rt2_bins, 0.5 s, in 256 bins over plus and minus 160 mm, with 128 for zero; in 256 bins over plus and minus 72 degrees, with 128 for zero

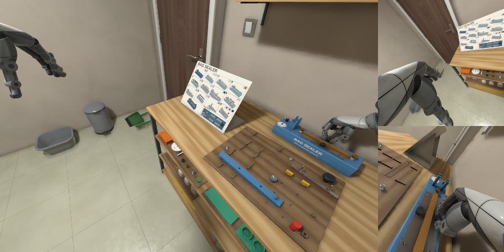R 662 -615 80, 2 2 -100, 87 49 3, 10, tips 16 36 134, 26 62 135, 6 62 134, -11 44 65. L 473 398 414, 0 0 -100, -100 0 0, 104, tips 9 10 133, 25 -112 135, 6 -113 135, -11 -113 131. Base. Camera 139 4 568, 76 5 -65, 6 -100 0

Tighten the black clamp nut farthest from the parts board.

0 127 128 128 128 128 83 255 128 128 128 128 128 128 128 128 128 128 130 124 128 128 128 128 128 128 0 128 128 128 128 128 128 128 128 128 128 128 128 128 128 128
